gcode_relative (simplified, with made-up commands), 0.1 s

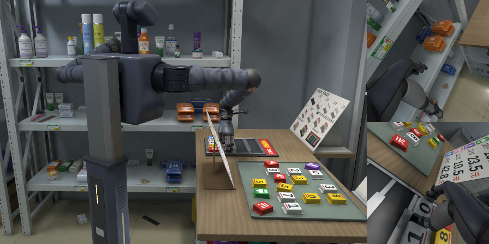R 439 -264 32, -2 1 -100, -84 -55 1, 38, tips 15 19 124, 24 72 125, 6 72 125, -10 43 56, -22 41 51. L 384 325 329, 0 0 -100, -100 0 0, 96, tips 15 12 123, 21 -106 124, 4 -106 125, -12 -107 122, -28 -104 102. Base. Camera -928 -968 571, 79 56 -26, 58 -81 0

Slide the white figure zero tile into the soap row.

T1 G91 G1 X2.1 Y1.7 Z0.9 A0.0 B0.0 C0.0 S23.2
